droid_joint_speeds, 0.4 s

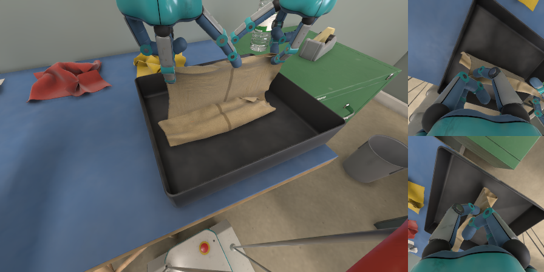R joints 49 74 -57 134 67 -82 -90, 364 -289 118, 20 0 -98, -92 33 -19, 0, tips 0 0 117, -17 0 79, 0 12 124, -98 0 107. L joints 81 6 -71 93 -114 96 80, 362 -83 135, 20 0 -98, 93 -33 19, 0, tips 0 2 118, -17 0 79, 0 -10 124, -97 0 107. Torso joints 467. Base. Head -26 52. Camera 144 -33 253, 56 -27 -78, -44 -90 0

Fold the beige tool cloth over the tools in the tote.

[-0.03, 0.06, 0.01, 0.13, 0.00, -0.01, 0.08, 1.00, 0.000, 0.000, 0.000, 0.000, 0.000, 0.000, 0.000, 0.000, 0.000, 0.000, 0.000, 0.000, 0.00, -0.01, 0.00, 0.12, 0.01, 0.06, 0.12, 1.00, 0.000, 0.000, 0.000, 0.000, 0.000, 0.000, 0.000, 0.000, 0.000, 0.000, 0.000, 0.000, 0.000, 0.000, 0.000, 0.000, 0.00, 0.00]
